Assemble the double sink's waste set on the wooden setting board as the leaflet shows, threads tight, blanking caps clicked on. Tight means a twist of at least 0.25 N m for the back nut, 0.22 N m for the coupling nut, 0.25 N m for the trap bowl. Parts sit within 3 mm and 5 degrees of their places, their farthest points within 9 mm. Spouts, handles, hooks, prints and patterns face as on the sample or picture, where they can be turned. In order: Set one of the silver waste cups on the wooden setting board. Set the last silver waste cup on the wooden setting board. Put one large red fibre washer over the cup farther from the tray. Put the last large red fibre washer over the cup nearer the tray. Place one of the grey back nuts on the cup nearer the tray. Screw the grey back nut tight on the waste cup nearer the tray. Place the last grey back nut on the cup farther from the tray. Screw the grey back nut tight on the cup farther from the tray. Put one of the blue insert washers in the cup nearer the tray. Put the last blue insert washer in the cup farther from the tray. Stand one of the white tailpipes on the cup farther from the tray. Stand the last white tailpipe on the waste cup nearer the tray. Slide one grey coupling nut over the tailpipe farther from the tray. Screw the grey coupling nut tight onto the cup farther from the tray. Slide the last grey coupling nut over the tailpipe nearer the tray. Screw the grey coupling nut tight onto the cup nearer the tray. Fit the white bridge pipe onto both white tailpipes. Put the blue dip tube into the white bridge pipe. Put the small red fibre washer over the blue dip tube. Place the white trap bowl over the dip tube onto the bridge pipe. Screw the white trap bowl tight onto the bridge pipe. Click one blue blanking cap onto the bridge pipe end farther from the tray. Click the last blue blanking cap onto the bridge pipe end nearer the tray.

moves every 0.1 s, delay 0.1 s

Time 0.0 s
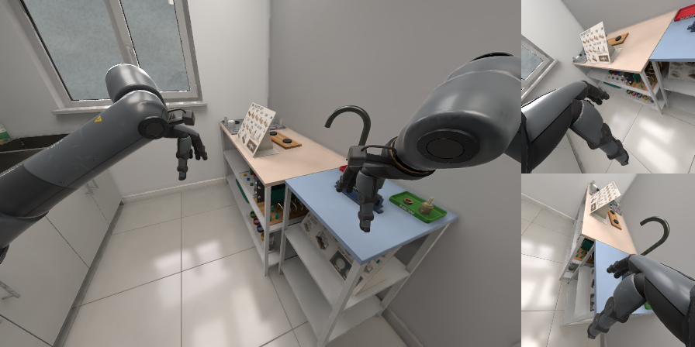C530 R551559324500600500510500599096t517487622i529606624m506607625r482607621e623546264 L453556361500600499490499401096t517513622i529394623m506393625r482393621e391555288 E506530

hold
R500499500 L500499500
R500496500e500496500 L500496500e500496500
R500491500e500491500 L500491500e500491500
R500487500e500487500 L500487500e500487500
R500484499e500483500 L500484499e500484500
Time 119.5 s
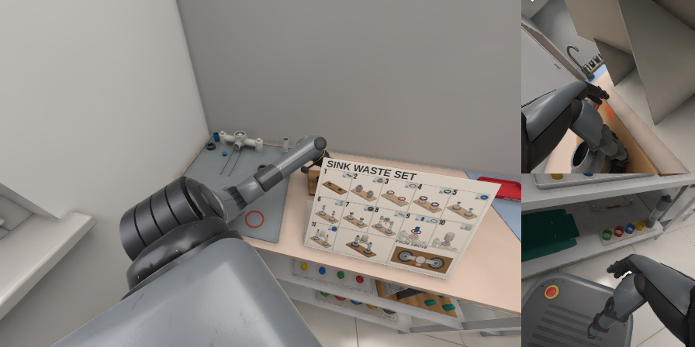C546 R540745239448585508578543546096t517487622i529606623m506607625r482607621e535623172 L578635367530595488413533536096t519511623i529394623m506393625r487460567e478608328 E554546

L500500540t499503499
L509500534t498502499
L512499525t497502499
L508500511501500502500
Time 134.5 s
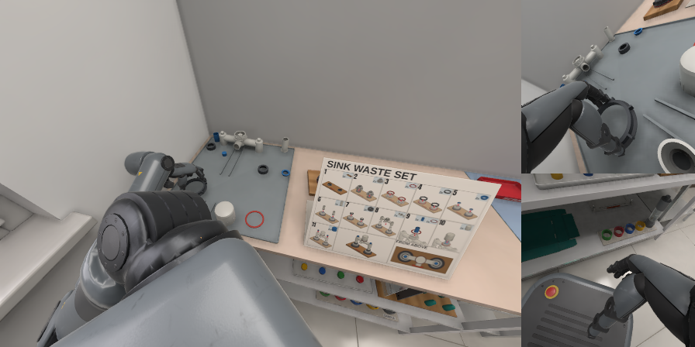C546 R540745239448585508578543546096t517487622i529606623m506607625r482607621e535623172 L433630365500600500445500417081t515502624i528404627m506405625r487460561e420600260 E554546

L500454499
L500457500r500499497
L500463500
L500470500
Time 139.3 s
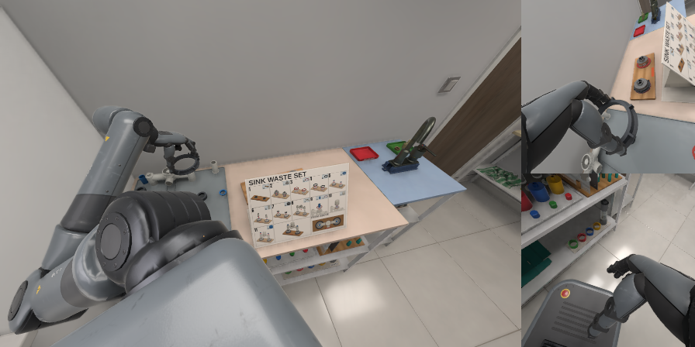C546 R540745239448585508578543546096t517487622i529606623m506607625r482607621e535623172 L434601366500600500445500417081t518503624i528404627m506405625r486457556e412593267 E554546

B500500421
B500500425
Lt503452496 B500500430
B500500436
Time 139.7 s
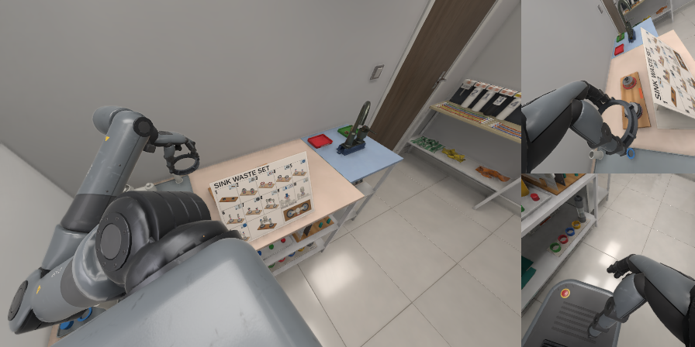C546 R540745239448585508578543546096t517487622i529606623m506607625r482607621e535623172 L434601366500600500445500417081t518503624i528404627m506405625r486457556e412593267 E554546

B500500443
L499500499 B500500451
B500500460
B500500469
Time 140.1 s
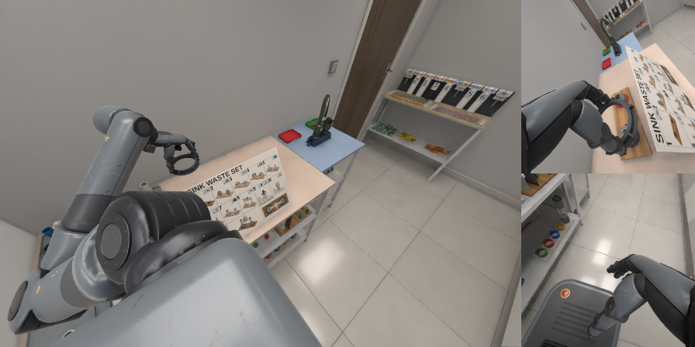C546 R540745239448585508578543546096t517487622i529606623m506607625r482607621e535623172 L433601365500600500445500417081t517503624i528404627m506405625r486457556e412593267 E554546

R500500501 B500500480
Lt502452496i499521501 B500500490
L498500499 B505500498
B516500501
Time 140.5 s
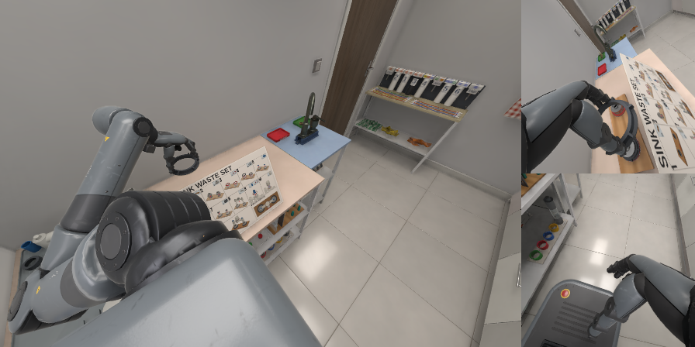C546 R540745239448585509578543546096t517487622i529606623m506607625r482607621e535623172 L433601365500600500445500417081t517503624i528405626m506405625r486457556e412593267 E554546

B531500501
B544500500
L507500505 B553500500
B557500499
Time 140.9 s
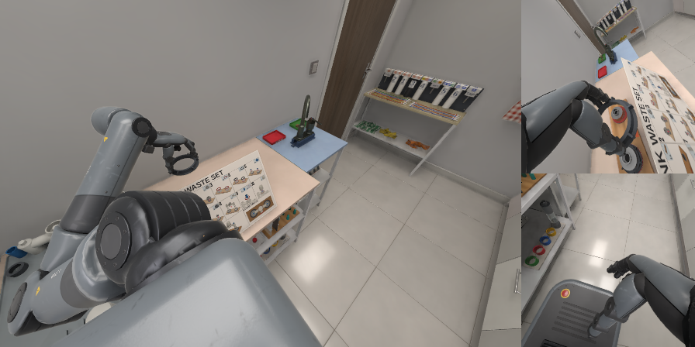C546 R540745239448585509578543546096t517487622i529606623m506607625r482607621e535623172 L433601365500600500445500417081t516503624i528405626m506405625r486457556e412593267 E554546

B555500499
B549500500
B539500500
B524500500
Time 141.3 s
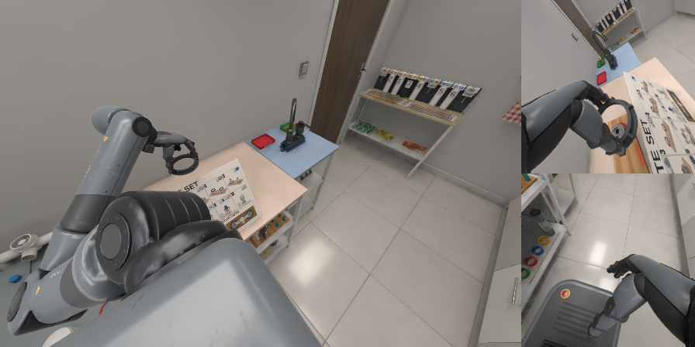C546 R539745239448585508578543546096t517487622i529606623m506607625r482607621e534623171 L433601365499600500445500417081t516503624i528405626m506405625r486457556e411592266 E554546

B510500501
B504500510
B506500525
L498500499 B512501543
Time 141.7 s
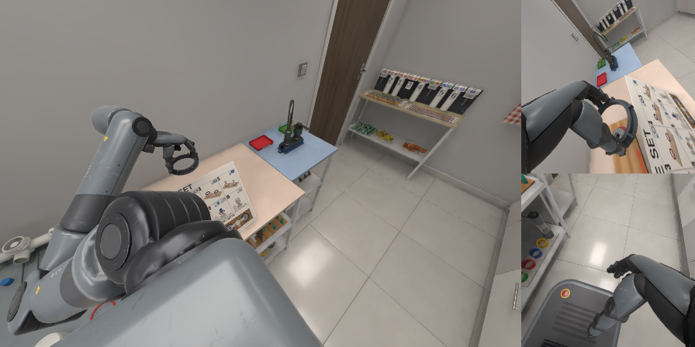C546 R540745240448585509578543546096t517487622i529606623m506607625r482607621e536623173 L433601366500600500445500417081t516503624i528405626m506405625r486457556e413593268 E554546

L502501502 B517501556
B520501564
R501500502 L501500501 B521501567
B521501569
